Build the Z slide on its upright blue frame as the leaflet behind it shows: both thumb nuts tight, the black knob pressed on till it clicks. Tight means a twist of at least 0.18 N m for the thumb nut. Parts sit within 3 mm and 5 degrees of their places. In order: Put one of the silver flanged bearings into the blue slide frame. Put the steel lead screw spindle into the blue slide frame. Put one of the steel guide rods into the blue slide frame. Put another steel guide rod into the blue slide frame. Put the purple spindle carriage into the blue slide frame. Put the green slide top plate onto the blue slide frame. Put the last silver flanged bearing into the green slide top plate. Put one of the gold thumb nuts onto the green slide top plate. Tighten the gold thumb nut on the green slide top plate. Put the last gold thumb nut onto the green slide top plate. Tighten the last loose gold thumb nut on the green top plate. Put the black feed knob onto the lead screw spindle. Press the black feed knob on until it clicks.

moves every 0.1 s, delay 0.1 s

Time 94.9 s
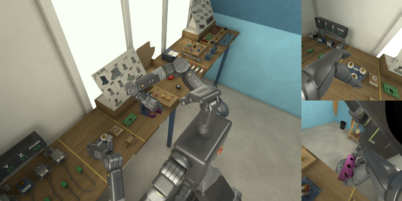C549 R503730437511597523591500458062t514497624i515602625m507545563r490543556l478541551e536676464 L428736380500564576600500500096t515512623i521394624m504394625r487393622l472396602e465751276

B490478477
B496491490
hold
hold
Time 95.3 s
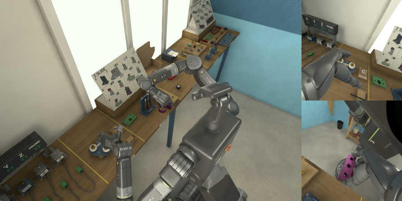C549 R516730444512597523588500453062t515496624i515602625m507545563r490543556l478541551e554676470 L437735391504564576600500495096t515512623i521394624m504394625r487393622l472396602e469751288

hold
hold
hold
hold
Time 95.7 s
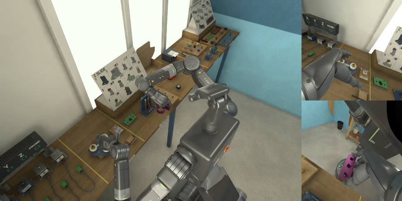C549 R514730443512597523589500453062t515496624i515602625m507545563r490543556l478541551e554676470 L436736390504564576600500495096t515512623i521394624m504394625r487393622l472396602e468751288

hold
hold
hold
hold
